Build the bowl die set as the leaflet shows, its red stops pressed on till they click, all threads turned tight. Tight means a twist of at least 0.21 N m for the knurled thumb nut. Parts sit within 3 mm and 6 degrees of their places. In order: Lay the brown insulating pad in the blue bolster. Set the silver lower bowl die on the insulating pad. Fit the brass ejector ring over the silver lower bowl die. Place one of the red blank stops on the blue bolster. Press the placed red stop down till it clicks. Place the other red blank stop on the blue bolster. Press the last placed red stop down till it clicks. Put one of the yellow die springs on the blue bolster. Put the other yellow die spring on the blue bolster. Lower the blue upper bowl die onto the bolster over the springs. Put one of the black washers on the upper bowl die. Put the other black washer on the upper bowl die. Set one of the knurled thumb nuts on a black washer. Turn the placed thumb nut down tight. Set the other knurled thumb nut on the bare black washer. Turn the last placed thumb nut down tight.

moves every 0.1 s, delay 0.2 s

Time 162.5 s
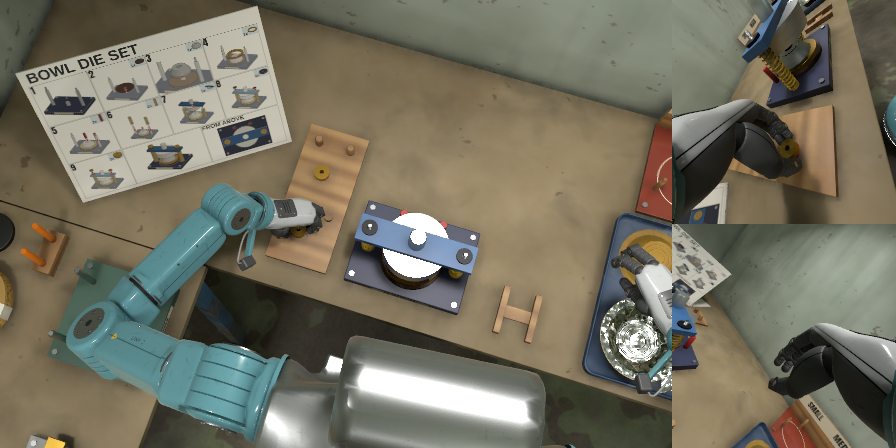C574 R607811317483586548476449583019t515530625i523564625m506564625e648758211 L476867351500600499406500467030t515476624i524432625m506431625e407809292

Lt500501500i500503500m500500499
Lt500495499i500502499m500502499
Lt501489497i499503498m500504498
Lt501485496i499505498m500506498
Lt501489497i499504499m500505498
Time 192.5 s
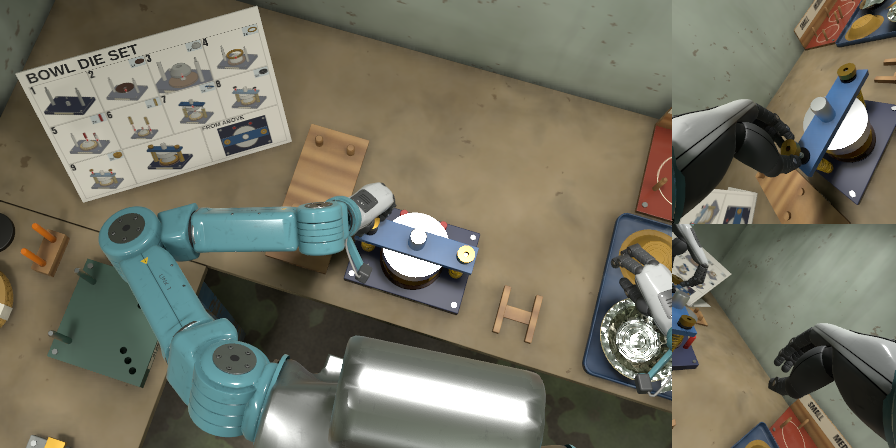C574 R607811317483586548476449583019t515530625i523564625m506564625e648758211 L509829344500600500434500425022t516473624i525436626m506436625e421794325

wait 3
L500500500
L500502500
L500503501
L500504501500499500500t501486497
L500505500
L500505500
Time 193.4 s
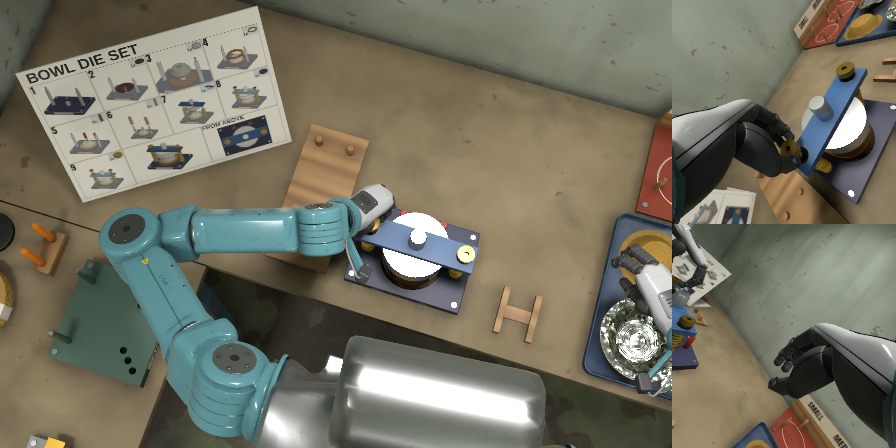C574 R607811317483586548476449583019t515530625i523564625m506564625e648758211 L509830344500600500434500425022t516473624i525436626m506436625e421794325

L500505500
L500506500
L500505500
hold
hold
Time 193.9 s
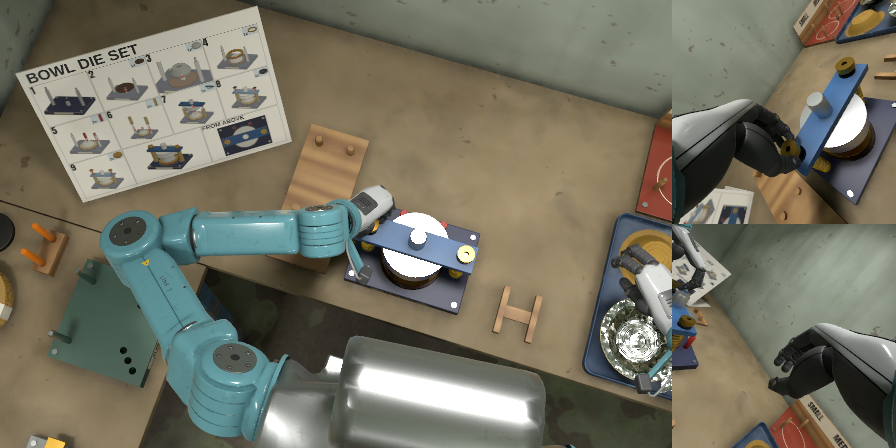C574 R607811317483586548476449583019t515530625i523564625m506564625e648758211 L509833344500600500435500424022t515474625i525437625m506436625e421795324

L500500500500520500500
L500500500500540500500
L500500500500548499500
L500500501499548499500
L500500501499548499500
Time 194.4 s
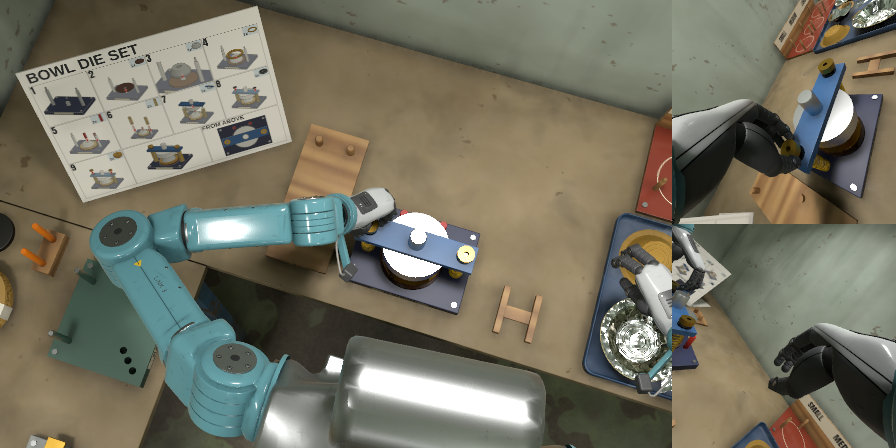C574 R607811317483586548476449583019t515530625i523564625m506564625e648758211 L509833344499600500416499446022t515474625i525437625m506436625e417791323

L500500501500548500500
L500500501500548500500
L500500501500549500500t500486496i498510497m501505498
L500500501500549499500
L500500500500546500500
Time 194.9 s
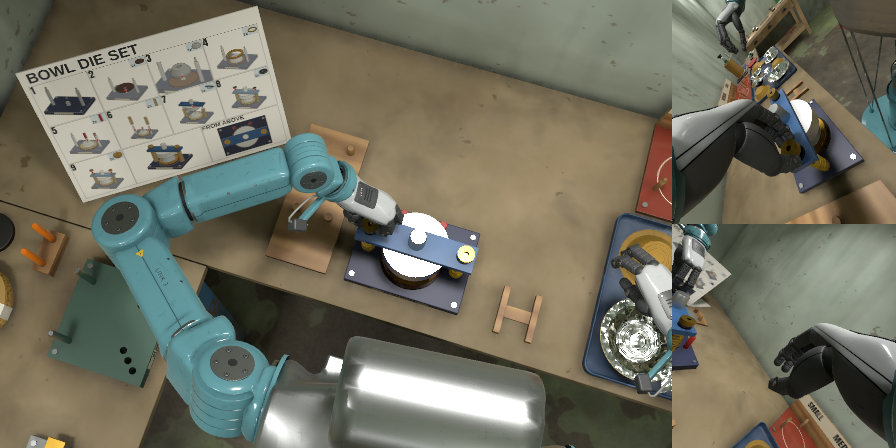C574 R607811317483586548476449583019t515530625i523564625m506564625e648758211 L509833344499600500405500530022t516473625i525436625m506436625e421787329

L500499500500529500500
L500499501500511501500
hold
hold
Lt500490498i498508498m500504499
